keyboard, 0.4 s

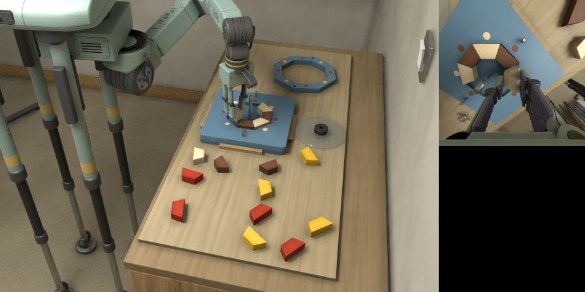R 46 821 1135, 0 100 0, -85 0 -52, 29. Base. Camera 1771, 0 65 76, 100 0 0

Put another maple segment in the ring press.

> f6 x10
